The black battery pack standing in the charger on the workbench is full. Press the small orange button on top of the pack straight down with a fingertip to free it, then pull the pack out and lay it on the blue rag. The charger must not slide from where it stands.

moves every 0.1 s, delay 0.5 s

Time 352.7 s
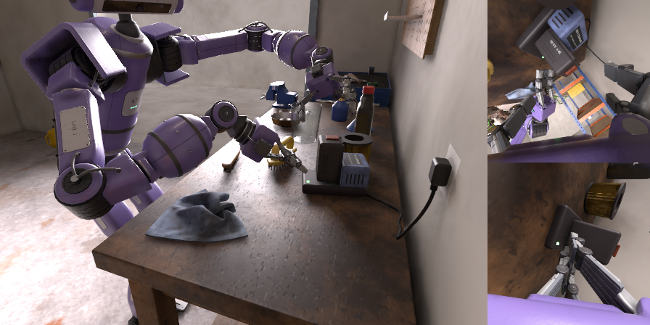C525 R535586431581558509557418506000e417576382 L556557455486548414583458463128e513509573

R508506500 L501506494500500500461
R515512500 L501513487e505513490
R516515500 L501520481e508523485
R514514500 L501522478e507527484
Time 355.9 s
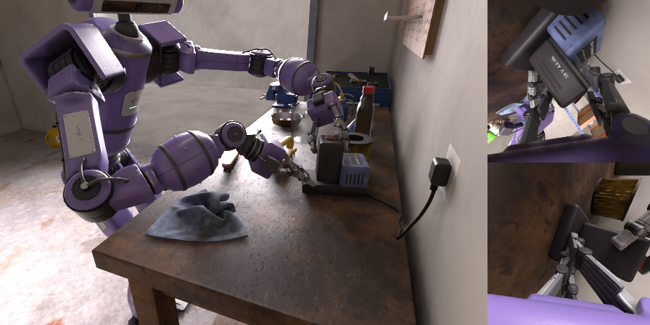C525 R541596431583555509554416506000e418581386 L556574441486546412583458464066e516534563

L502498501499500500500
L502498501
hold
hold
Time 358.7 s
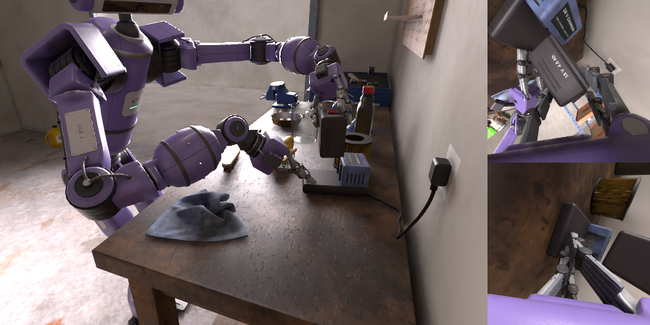C525 R542594431581557509557418506000e420579385 L556555441486549414583458462064e517521564

hold
hold
hold
hold
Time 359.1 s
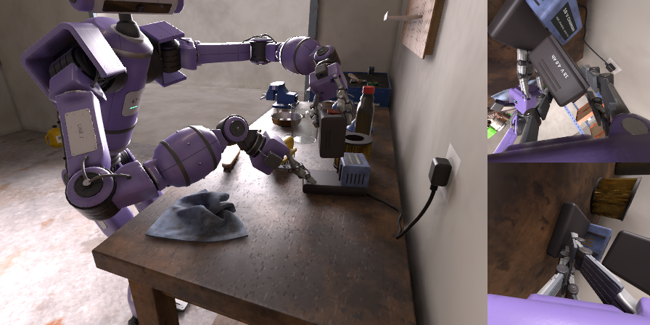C525 R541594431581557509557418506000e420579385 L556555441485549414583458462064e517521564

hold
hold
hold
hold
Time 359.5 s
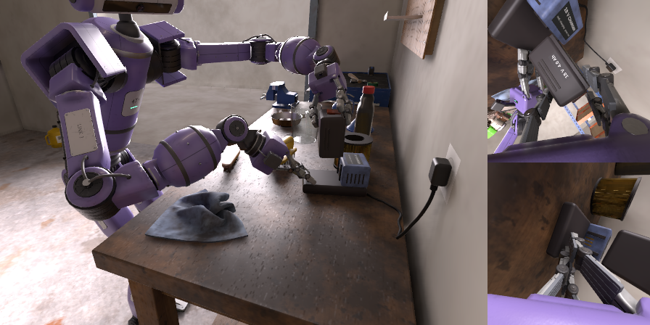C525 R541594431581557509557418506000e419579385 L556555441485549414583458462064e517521564

hold
hold
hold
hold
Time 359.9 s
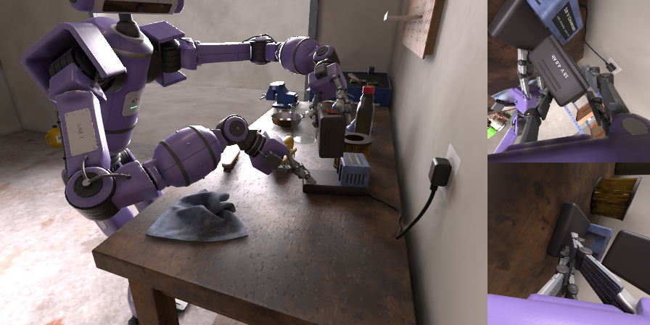C525 R541594431581557509557418506000e419579385 L556555441485549414583458462064e517521564

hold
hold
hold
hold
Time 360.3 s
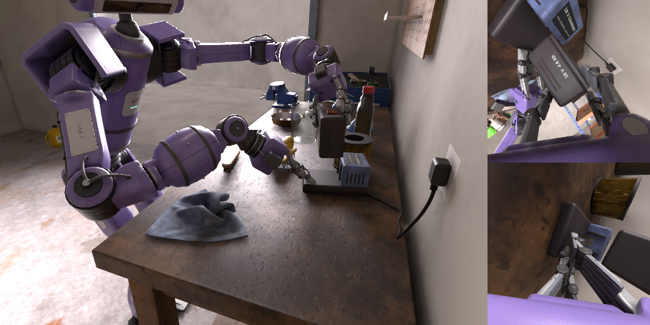C525 R541594431581557509557418506000e419579385 L556555441485549414583458462064e517521564

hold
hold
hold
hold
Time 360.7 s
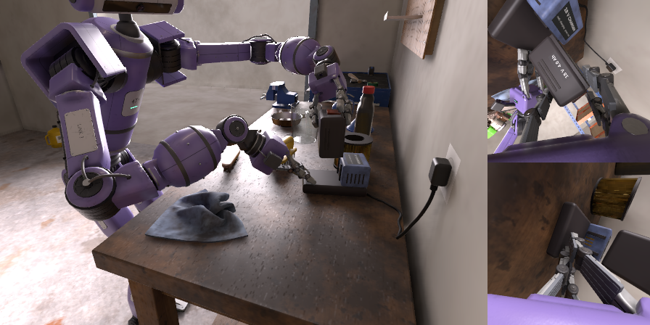C525 R541594431581557509557418506000e419579385 L556555441485549414583458462064e517521564

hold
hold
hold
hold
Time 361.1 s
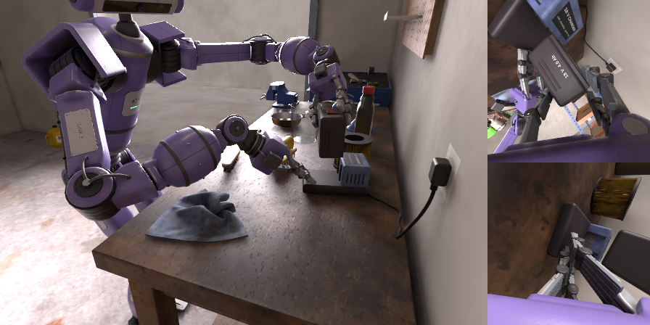C525 R541594431581557509557418506000e419579385 L556555441485549414583458462064e517521564

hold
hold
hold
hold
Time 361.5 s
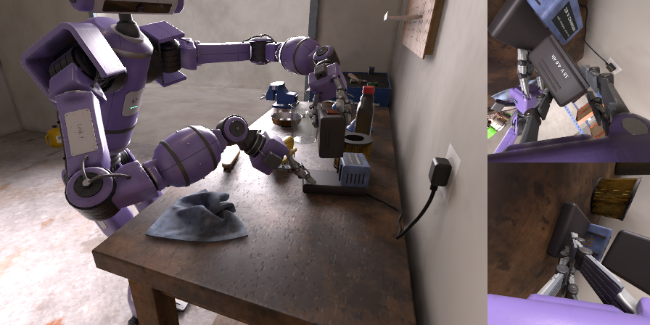C525 R541594431581557509557418506000e419579385 L556555441485549414583458462064e517521564

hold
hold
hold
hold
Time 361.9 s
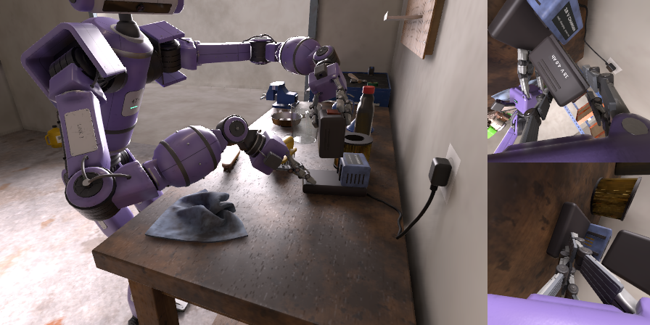C525 R541594431581557509557418506000e419579385 L556555441485549414583458462064e517521564

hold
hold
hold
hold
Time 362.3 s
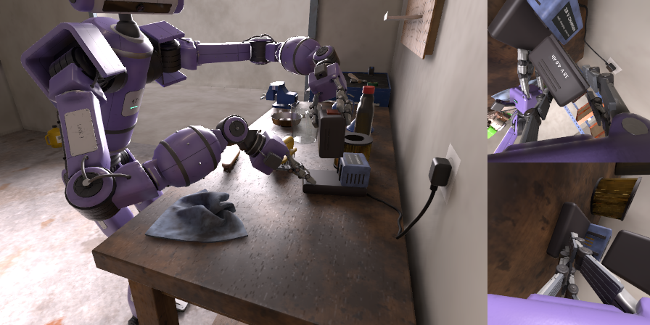C525 R541594431581557509557418506000e419579385 L556555441485549414583458462064e517521564

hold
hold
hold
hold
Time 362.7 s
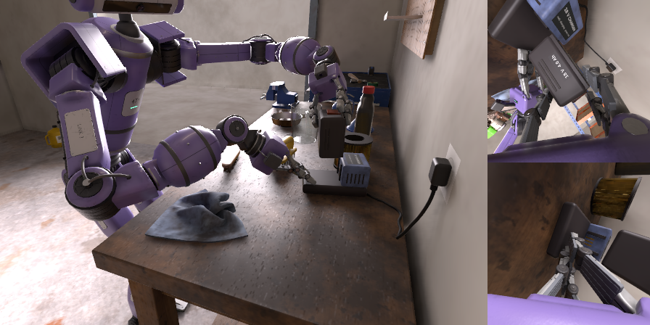C525 R541594431581557509557418506000e419579385 L556555441485549414583458462064e517521564

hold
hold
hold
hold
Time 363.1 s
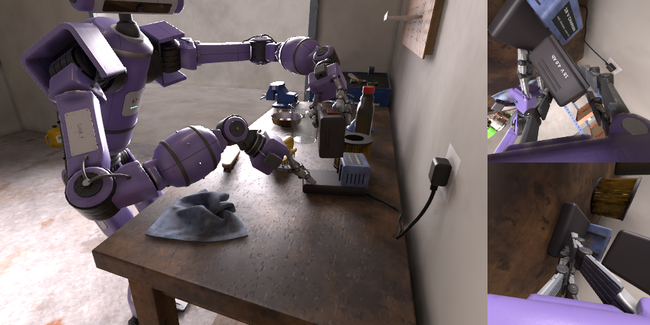C525 R541594431581557509557418506000e419579385 L556555441485549414583458462064e517521564

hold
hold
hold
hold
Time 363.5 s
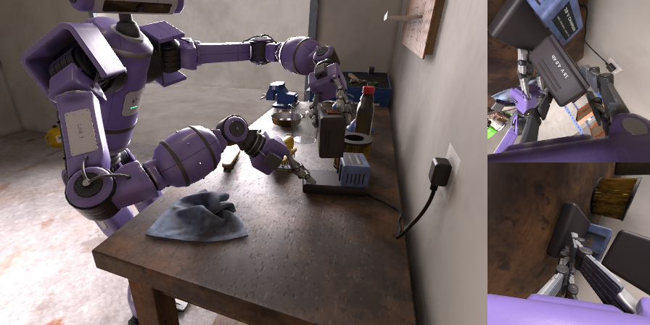C525 R541594431581557509557418506000e419579385 L556555441485549414583458462064e517521564

R491492499
R485486499
R488489499 Le500509501
L499498500e500519500
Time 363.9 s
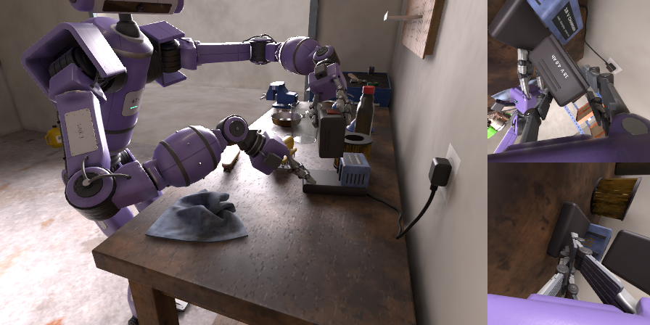C525 R541594431581557509557418506000e419579385 L556555441485549414583458462064e517521564

Le499524500
Le499523498
Le499523497
Le498524497
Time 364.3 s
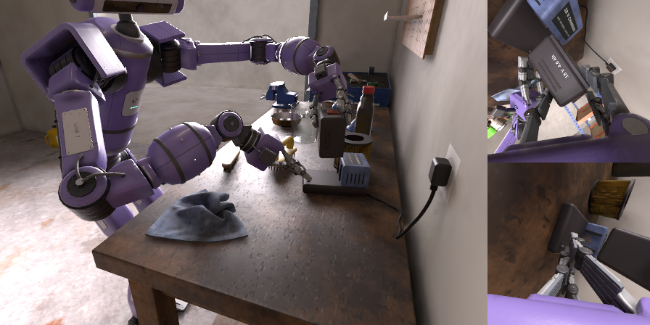C525 R537590430581557509557418506000e417578383 L555555441486549414583458462064e517523564

R499499500 Le498524495
R488489492499501501500 L496498498501498501500e499516495
R473478481499502502500 L490497494504496503500e500502498
R466473471499502504500 L482495489507493504500e503487498
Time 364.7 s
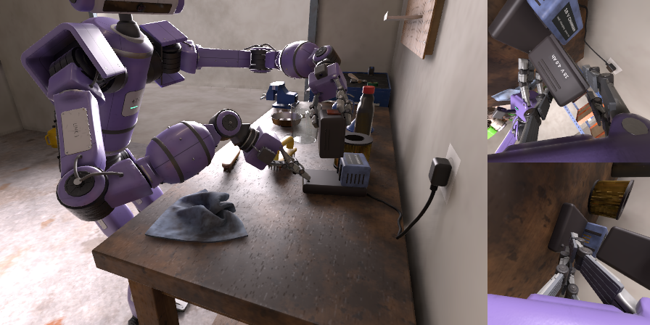C525 R537590430581557509557418506000e417578383 L556555441485549414583458462064e516533563

R466475465499502505500 L476493487511490505490e504478497
R468477463498503505500 L474495486513489507490e505473492
R467479463498503505500 L474494485512489507490
R465480464498503505500e465468484 L475495486512488507490
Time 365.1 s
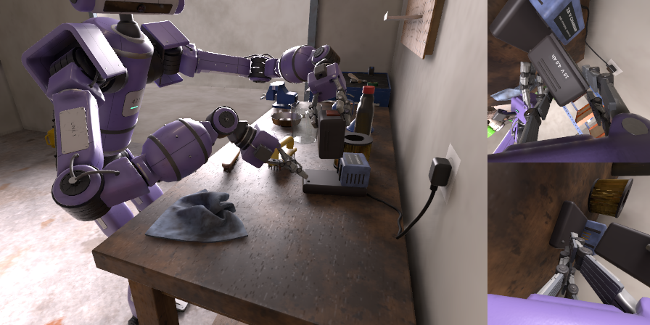C525 R532586426581558507558419506000e413574379 L554556440487551415585462464064e516539561

R464480464498503505500 L474494486513488507500
R462483465499503505500 L474495486513489508500
R460485466499503505500 L474496486513489508500
R459486467498503505500 L474497486513489507500
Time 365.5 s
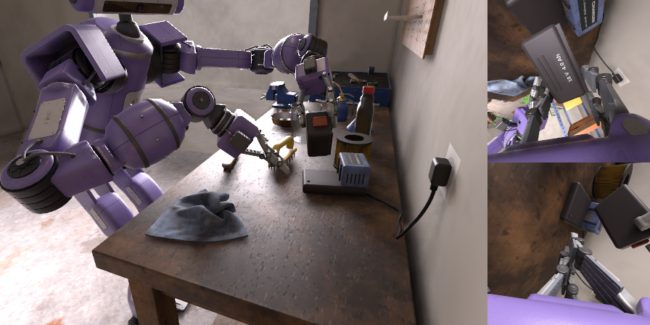C525 R517575410577564503564423506000e400560368 L543554433494565424593477473061e518528558

R458487468498503505500e455471503 L474497486513489507500
R456489470498503505500e459490508 L475498486513488507500
R456491470498503505500e463507511 L475500486512488507500
R455492470498503505500 L476502486513489507500
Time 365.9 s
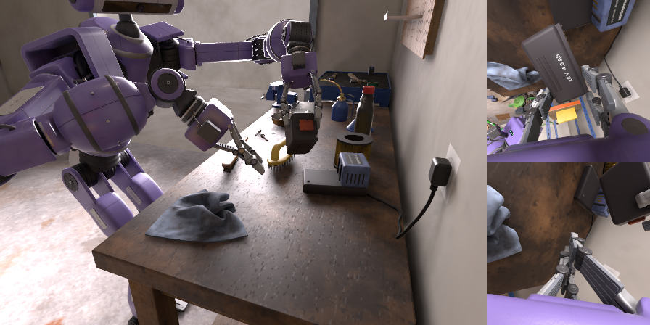C525 R501568395572569498569428505000e381544363 L532552426498578438599493487061e519518547

R455492470498503505500 L476503486513489507500
R455492470498504505500 L474506486513489507500
R455492470498504505500 L472508485513489507500
R454492470498503505500 L471510484513489507500
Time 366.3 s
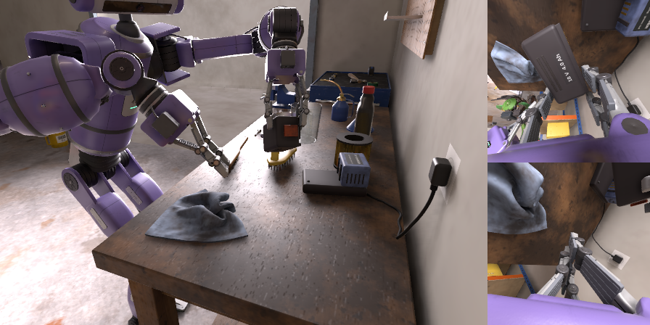C525 R482562381567574493574433504000e362539366 L521553420498589454600505505061e519511532

R454493469499503505500 L472512484513489507500e484497459
R455493469499503505500 L473515485513489508500e483500462
R456492471498503505500 L473516485513488507500e481504462
R463493476498503504500 L473518485513488507500e479509462
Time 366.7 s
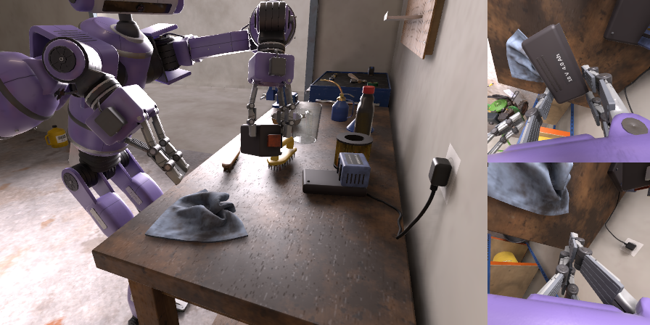C525 R463558368562578488578438502000e348546372 L509556413494596472596513524061e515508514

R472496482499502503500 L473518485513489507500e476509461
R484499490 L474520486513489508500e474509462
R494500496500501501500 L474520486513489508500e471509463
L477517487513489507500
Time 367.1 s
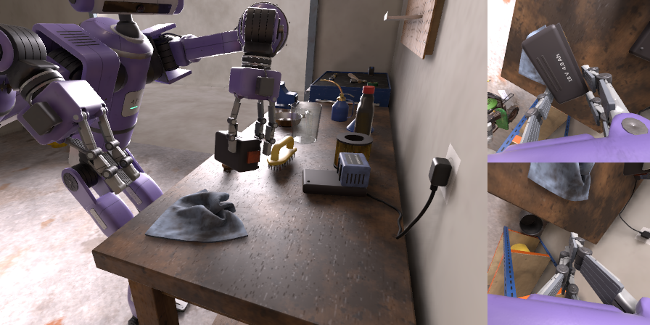C525 R444555354556581484582443501000e339550378 L497563406486598490588518543061e508509497

L481515489512490506500
L486514492508493505500
L490515495504497503500
L494516498501499501500
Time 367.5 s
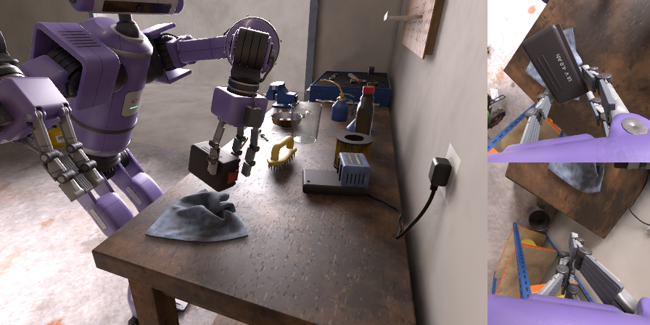C525 R436554349554582482584445500000e336551380 L486573399474596506577517562061e496513480

L497518499
L499519500
L499518500501500501500
L500511500
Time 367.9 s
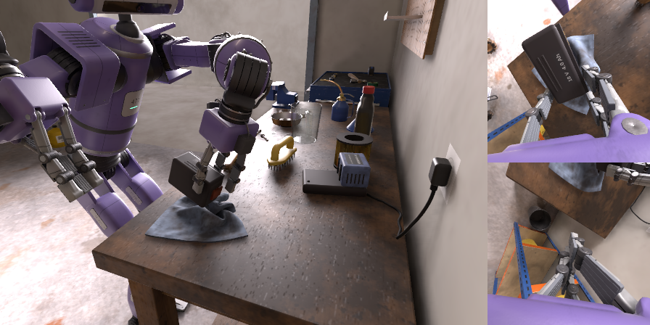C525 R436554349553583482584446499000e336550380 L479580395467593515569514571061e486519469

hold
hold
L502506500
hold
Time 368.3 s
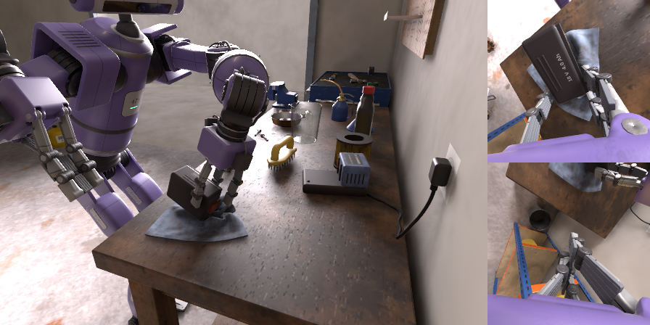C525 R436554349553583482584446499000e336550380 L478588394466593515568514572061e484524468

hold
R502500499
hold
R502500499
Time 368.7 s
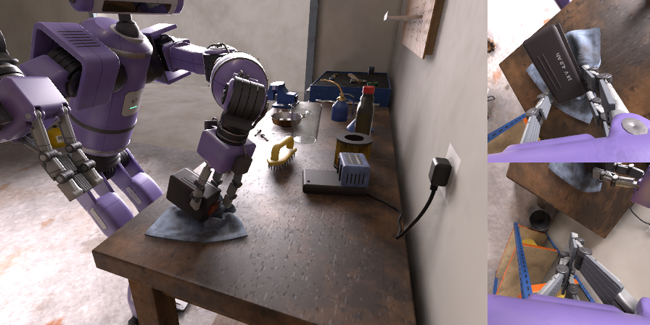C525 R436554349554583482584445499000e336550380 L478588394466593515568513572061e484524468

hold
L502506500
hold
hold
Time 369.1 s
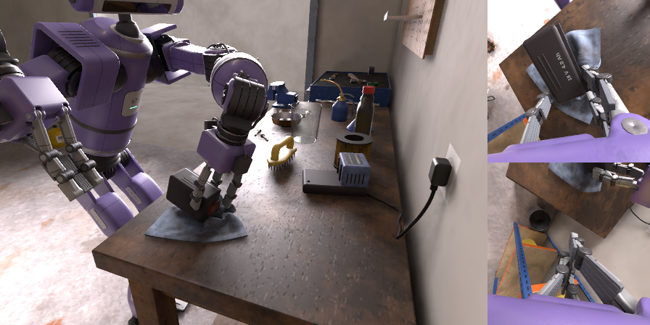C525 R436554349554583482584445499000e336550380 L477588394466593515568513572061e484524468

hold
hold
hold
hold
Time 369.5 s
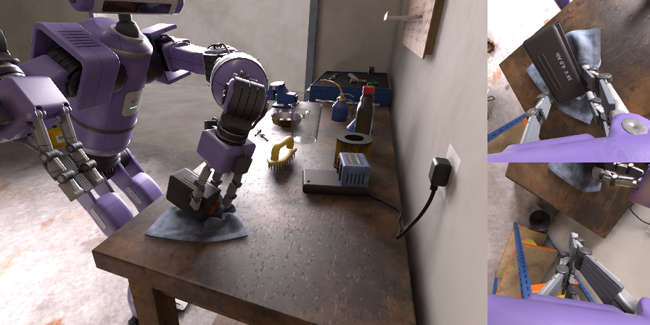C525 R436554349554583482584445499000e336550380 L477588394466593515568513572061e484524468

hold
hold
hold
hold
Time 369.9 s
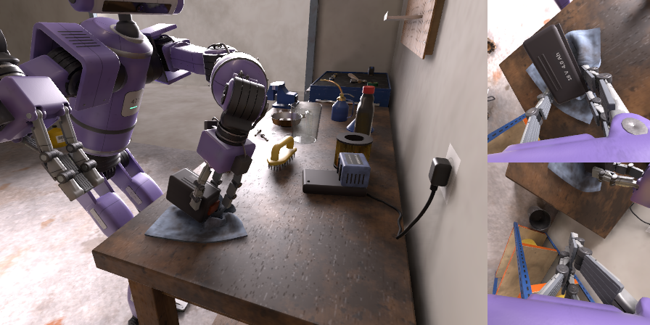C525 R436554349554583482584445499000e336550380 L477588394466593515568513572061e484524468

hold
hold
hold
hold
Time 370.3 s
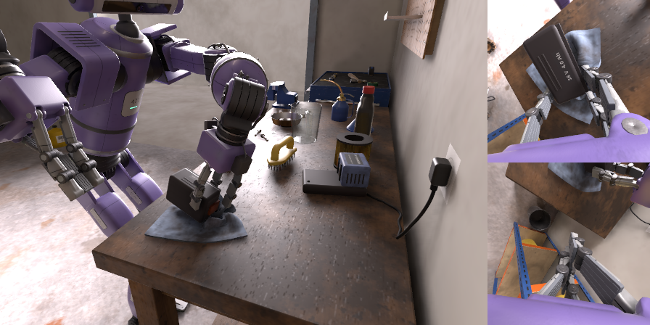C525 R436554349554583482584445499000e336550380 L477588394466593515568513572061e484524468

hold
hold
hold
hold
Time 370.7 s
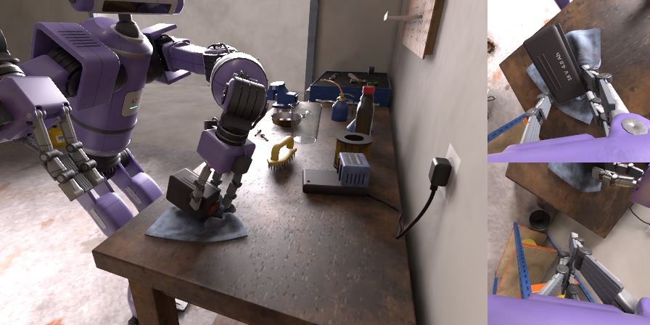C525 R436554349554582482584445499000e336550380 L477588394466593515568513572061e484524468

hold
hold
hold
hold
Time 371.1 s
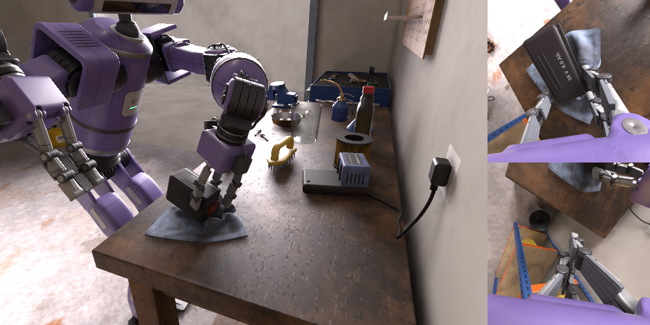C525 R436554349554582482584445499000e336550380 L477588394466593515568513572061e484524468

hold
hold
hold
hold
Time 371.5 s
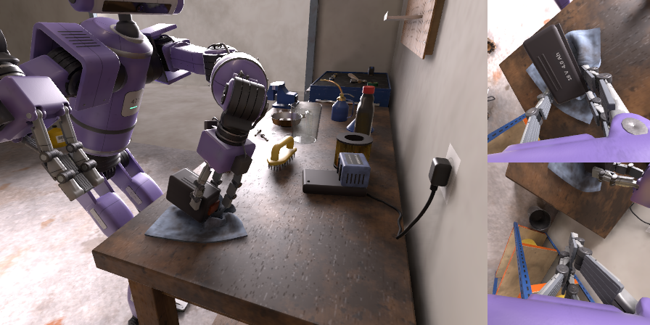C525 R436554349554582482584445499000e336550380 L477588394466593515568513572061e484524468

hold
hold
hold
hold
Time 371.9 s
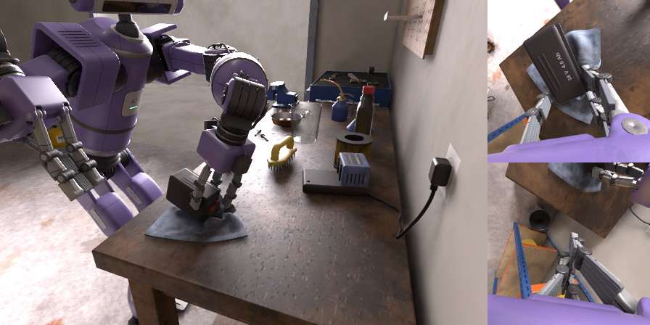C525 R436554349554582482584445499000e336550380 L477588394466593515568513572061e484524468

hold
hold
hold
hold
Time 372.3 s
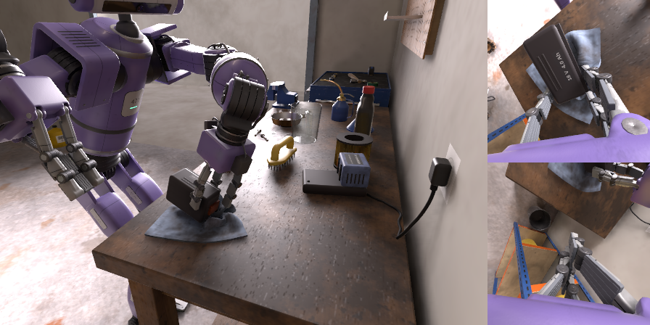C525 R436554349554582482584445499000e336550380 L477588394466593515568513572061e484524468

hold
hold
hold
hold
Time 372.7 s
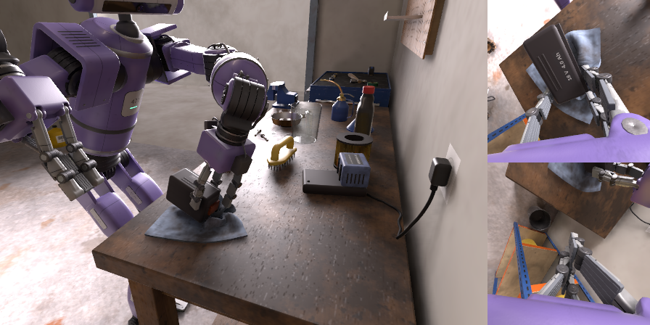C525 R436554349554582482584445499000e336550380 L477588394466593515568513572061e484524468

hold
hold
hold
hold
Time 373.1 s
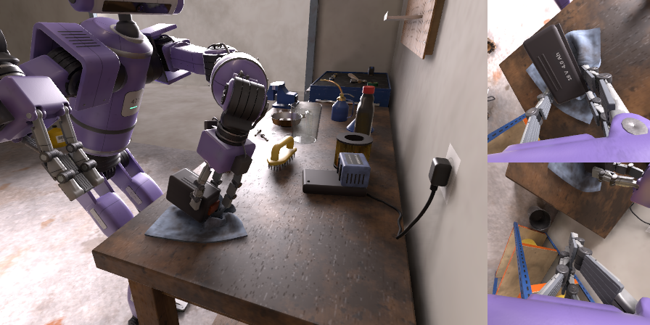C525 R436554349554582482584445499000e336550380 L477588394466593515568513572061e484524468

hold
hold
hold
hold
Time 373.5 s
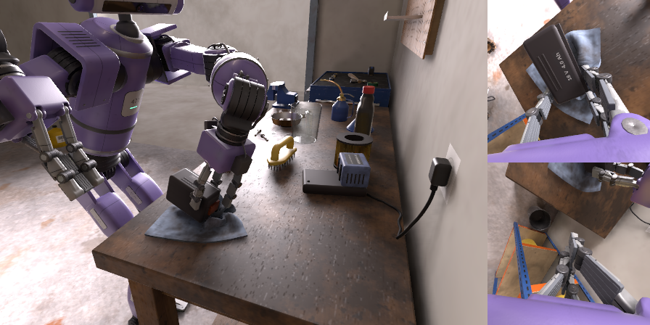C525 R436554349554582482584445499000e336550380 L477588394466593515568513572061e484524468

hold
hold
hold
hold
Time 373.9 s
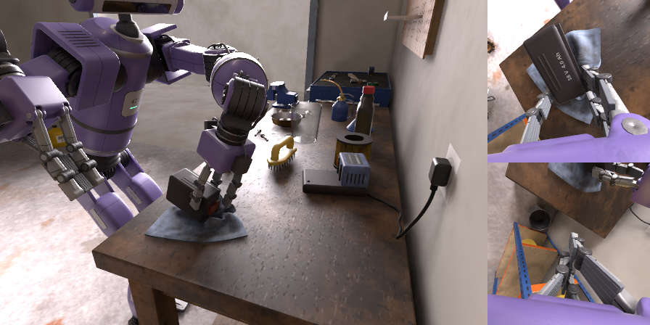C525 R436554349554582482584445499000e336550380 L477588394466593515568513572061e484524468

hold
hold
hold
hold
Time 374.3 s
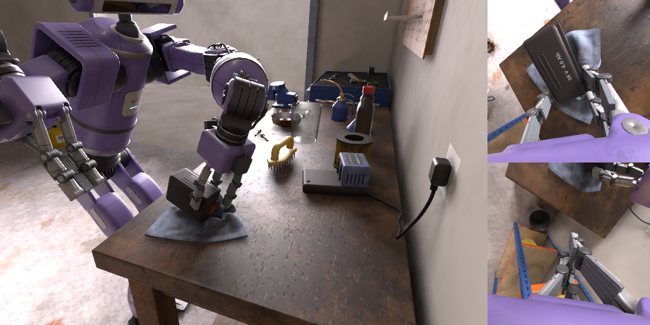C525 R436554349554582482584445499000e336550380 L477588394466593515568513572061e484524468

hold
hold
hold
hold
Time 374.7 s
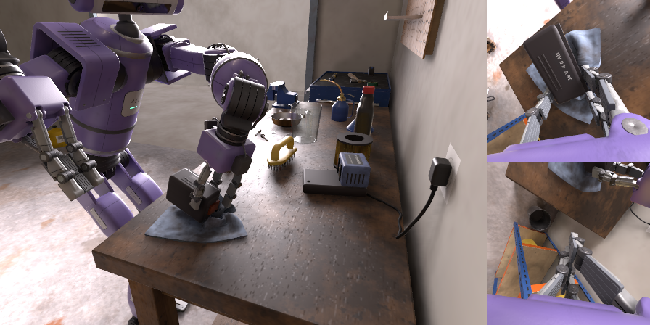C525 R436554349554582482584445499000e336550380 L477588394466593515568513572061e484524468

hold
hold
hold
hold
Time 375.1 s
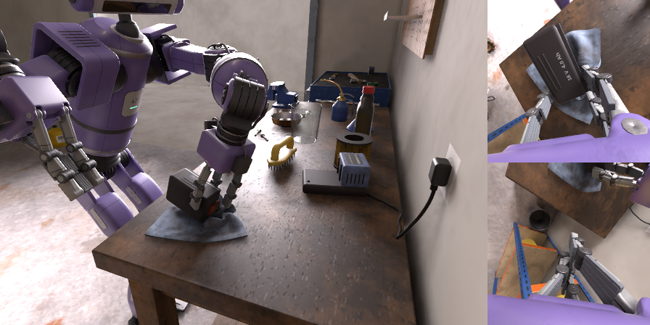C525 R436554349554582482584445499000e336550380 L477588394466593515568513572061e484524468

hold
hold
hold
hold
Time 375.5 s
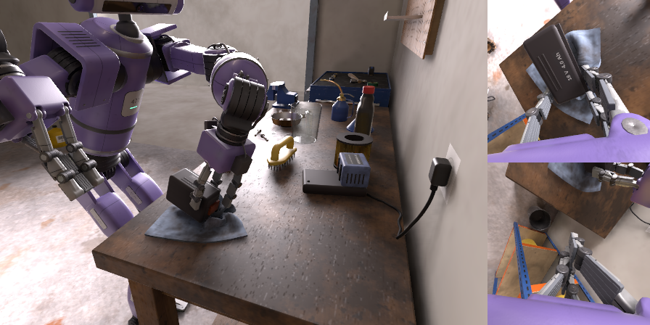C525 R436554349554582482584445499000e336550380 L477588394466593515568513572061e484524468

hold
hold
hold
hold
